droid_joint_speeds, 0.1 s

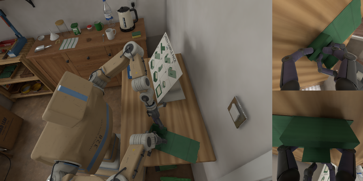R joints 113 5 -107 96 -49 10 21, 404 32 1, 11 40 -91, -97 25 -1, 29, tips 0 -24 128, 0 21 128. L joints 127 24 -114 116 -48 7 -49, 414 90 42, 25 -33 -91, 53 -74 41, 23, tips 0 21 129, 0 -19 130. Torso joints 372. Base. Camera 473 -294 922, -21 58 -79, 98 14 -16

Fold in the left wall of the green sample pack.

[0.00, 0.00, 0.00, 0.00, 0.00, -0.01, 0.00, 0.72, 0.000, 0.000, 0.000, 0.000, 0.000, 0.000, 0.01, -0.02, 0.02, 0.09, -0.04, -0.17, 0.25, 0.84, 0.000, -0.010, 0.006, 0.000, 0.000, 0.000, 0.002, 0.000, 0.000, 0.00]
